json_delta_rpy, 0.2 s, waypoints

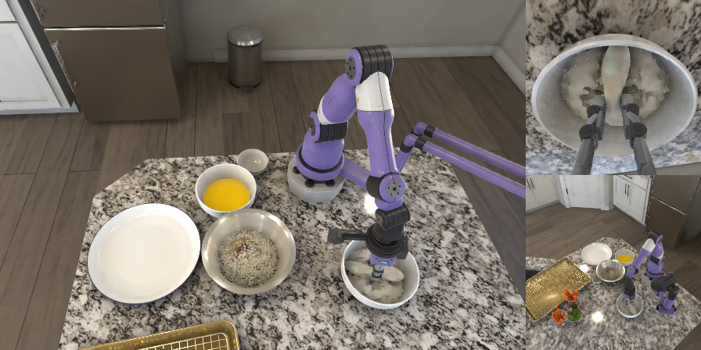R 150 251 969, -7 13 -99, -87 -50 0, 16. Camera 565 249 1688, -50 -37 -79, -64 77 4

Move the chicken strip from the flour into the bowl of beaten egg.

{"arm": {"position": {"x": 0.1, "y": 0.0, "z": 31.4}, "rotation": {"roll": 0.1, "pitch": 0.0, "yaw": 0.1}, "grip": 0.18}}
